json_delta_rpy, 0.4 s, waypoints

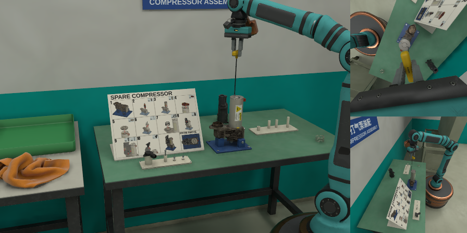R 549 185 1182, 1 -1 -100, 84 55 0, 17. Camera -814 1163 1444, 85 -42 -32, -44 -90 0

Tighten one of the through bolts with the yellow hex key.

{"arm": {"position": {"x": 0.6, "y": 0.1, "z": -1.1}, "rotation": {"roll": -0.4, "pitch": 0.5, "yaw": -7.6}, "grip": 0.00}}
